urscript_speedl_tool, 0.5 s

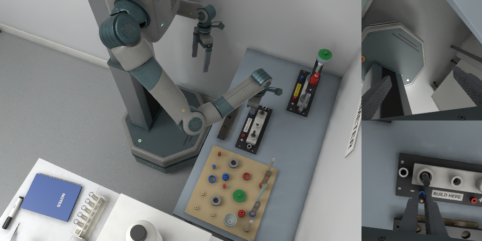R 251 1493 792, 0 100 0, -41 0 -91, 12. L 6 1472 1060, -13 92 -36, 38 -29 -88, 128. Base. Camera 2309, -5 89 45, 100 6 0

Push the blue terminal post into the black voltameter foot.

speedl(in_tool([-0.002, 0.000, 0.030, 0.00, 0.00, 0.00]), a=5) # right
rq_move(254) # right
speedl(in_tool([0.000, 0.000, 0.000, 0.00, 0.00, 0.00]), a=5) # left
rq_move(0) # left
set_base([0.000, 0.000, 0.000])
